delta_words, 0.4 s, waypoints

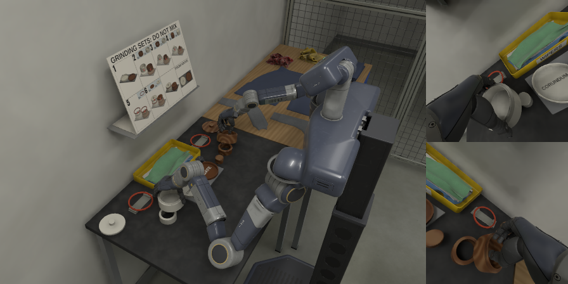R 72 1071 1428, 0 100 -1, -87 0 50, 25, tips 15 27 125, 21 67 126, 4 65 126, -13 66 121, -29 67 110. L -161 1070 980, 0 100 0, 87 0 -49, 96, tips 14 11 123, 21 -103 124, 4 -103 126, -12 -99 122, -28 -100 104. Base. Camera 1170, 0 63 78, 100 -1 0

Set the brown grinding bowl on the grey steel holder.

R right 2 away 6 tipnear 3 ccw 2 tipleft 1 open 71t500459497i500537498m500540500r500540499l500537493 L right 14 up 1 away 25 tipaway 0 close 11t499470504i499516503m501513500r502504501 B500500500
